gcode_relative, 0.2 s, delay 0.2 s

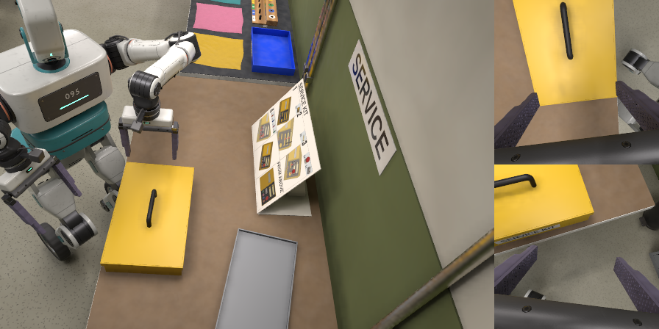R 416 -242 184, 42 12 -90, 27 -96 0, 125. L 451 49 221, 0 0 -100, -74 -67 0, 124. Base. Camera 1079 -418 1131, -34 54 -77, 75 65 13

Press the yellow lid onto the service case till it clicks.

T1 G91 G1 X0.3 Y-1.1 Z1.5 A-0.1 B0.2 C-0.4 S127.7
T2 G91 G1 X-5.9 Y6.2 Z6.5 A0.0 B0.0 C0.0 S128.0
